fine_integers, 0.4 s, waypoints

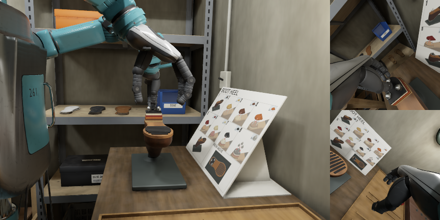R 414 -231 267, 0 0 -100, 100 -10 0, 69, tips 15 5 124, 21 89 126, 4 89 125. L 470 132 202, 0 0 -100, -11 -99 0, 13, tips 15 -33 125, 24 -61 125, 6 -61 126. Base. Camera 308 -702 314, 24 96 -15, 97 -24 2
41446,-23057,26679,23278,21075,3,6923,1529,453,12420,2072,8882,12557,372,8868,12542,47027,13236,20179,-31344,1738,-37,1333,1455,-3254,12484,2376,-6123,12540,605,-6051,12551,0,0,0

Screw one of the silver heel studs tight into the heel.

41459,-23004,26705,23277,21081,8,6926,1582,432,12424,2067,8902,12556,377,8799,12545,47030,13254,19925,-31391,427,58,781,1555,-3254,12484,2389,-5798,12559,606,-5219,12562,2,2,0
